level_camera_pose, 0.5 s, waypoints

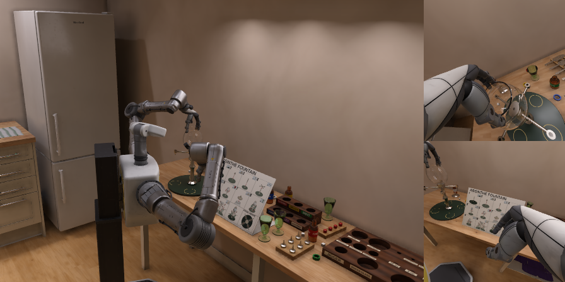R -18 660 1537, -28 90 34, 77 0 64, 22, tips 14 24 134, 16 78 135, 7 47 79, -11 43 71. L -101 604 2149, 0 100 -1, -58 -1 -81, 79, tips 11 -4 134, 26 -99 136, 7 -99 135, -11 -43 68. Base. Camera 1782, 1 30 95, 100 -3 0
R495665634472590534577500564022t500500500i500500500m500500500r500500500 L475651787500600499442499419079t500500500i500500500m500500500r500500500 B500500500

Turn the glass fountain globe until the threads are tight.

R495665634472590533577501564022i500499500 L475651787500600499400500504064t499490500i499507500m500507499r500499494
